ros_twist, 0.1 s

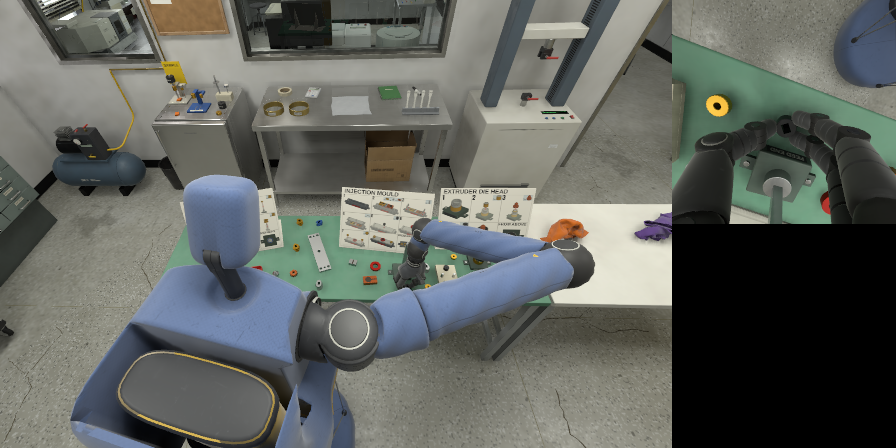R 560 -391 802, 0 0 -100, -48 88 -1, 17, tips 0 -20 176, 15 19 178, -15 18 178. Base. Camera -201 -302 2012, 64 19 -74, 25 -97 -3

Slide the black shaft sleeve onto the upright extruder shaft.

twist: {linear: {x: 0.000, y: 0.004, z: 0.040}, angular: {x: 0.00, y: 0.00, z: 0.00}}
gripper: {position: 0.002}
thumb: {thumb_x: 0.000, thumb_y: 0.000, thumb_z: 0.000}
index: {index_x: 0.000, index_y: 0.000, index_z: 0.000}
middle: {middle_x: 0.000, middle_y: 0.000, middle_z: 0.000}
cmd_vel: {linear: {x: 0.000, y: 0.000}, angular: {z: 0.00}}
